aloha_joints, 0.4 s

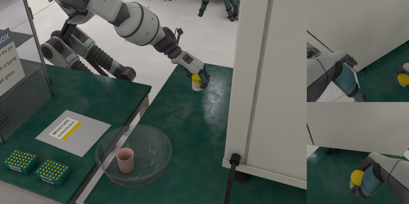R joints -13 134 25 125 36 -40 133, 715 -223 777, 11 31 -94, 94 -35 0, 46, tips 22 24 153, 30 90 155, 6 90 155. L joints 131 26 -75 109 62 -98 77, 737 -46 1012, 0 0 -100, -100 0 0, 119, tips 22 14 152, 30 -130 154, 6 -130 154. Torso joints 269. Camera 1087 -1462 1674, -34 71 -62, 92 40 -5
[2.279, 0.462, -1.306, 1.905, 1.079, -1.718, 1.336, 1.00, 0.022, 0.014, 0.152, 0.030, -0.130, 0.154, 0.006, -0.130, 0.154, -0.234, 2.340, 0.433, 2.189, 0.633, -0.706, 2.318, 0.38, 0.022, 0.024, 0.153, 0.030, 0.090, 0.155, 0.006, 0.090, 0.155, 0.269]

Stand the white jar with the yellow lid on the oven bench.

[2.278, 0.463, -1.306, 1.906, 1.079, -1.717, 1.337, 1.00, 0.022, 0.014, 0.152, 0.030, -0.130, 0.154, 0.006, -0.130, 0.154, -0.433, 2.343, 0.519, 2.141, 0.467, -0.733, 2.387, 0.26, 0.023, 0.042, 0.150, 0.030, 0.077, 0.153, 0.006, 0.083, 0.153, 0.270]
